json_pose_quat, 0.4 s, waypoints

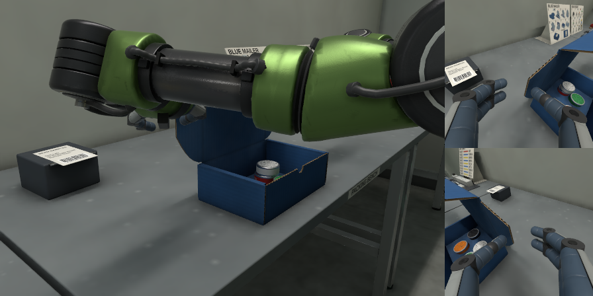R 655 -193 177, 63 61 -48, 69 -72 1, 39, tips 0 -29 146, 12 28 147, -12 27 147. L 657 190 177, 64 -61 -47, -69 -72 -1, 40, tips 0 29 146, 12 -27 146, -12 -28 146. Base. Camera 195 594 317, 61 -73 -30, -76 -65 1
{"right": {"position": [0.655, -0.193, 0.177], "rotation": [0.189, -0.796, -0.323, -0.475], "gripper": 0.039, "thumb": [0.000, -0.029, 0.146], "index": [0.012, 0.028, 0.147], "middle": [-0.012, 0.027, 0.147]}, "left": {"position": [0.657, 0.190, 0.177], "rotation": [0.187, 0.795, -0.325, 0.477], "gripper": 0.040, "thumb": [0.000, 0.029, 0.146], "index": [0.012, -0.027, 0.146], "middle": [-0.012, -0.028, 0.146]}, "base": [0.000, 0.000, 0.000]}

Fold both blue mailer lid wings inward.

{"right": {"position": [0.655, -0.146, 0.177], "rotation": [0.202, -0.780, -0.351, -0.476], "gripper": 0.040, "middle": [-0.012, 0.028, 0.147]}, "left": {"position": [0.658, 0.143, 0.177], "rotation": [0.203, 0.780, -0.352, 0.475], "gripper": 0.041, "middle": [-0.012, -0.027, 0.146]}}
